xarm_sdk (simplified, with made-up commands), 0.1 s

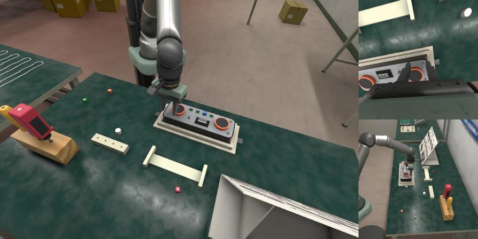R 555 -175 100, 1 0 -100, -85 -53 0, 40. Base. Camera 933 -393 550, -53 38 -76, 52 85 6
arm.set_servo_cartesian([555.3, -175.2, 99.9, -179.7, -0.2, -58.1])
arm.set_gripper_position(307)
base.move(0.0, 0.0, 0.0)

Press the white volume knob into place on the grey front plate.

arm.set_servo_cartesian([535.6, -226.5, 97.9, -180.1, 0.2, -60.6])
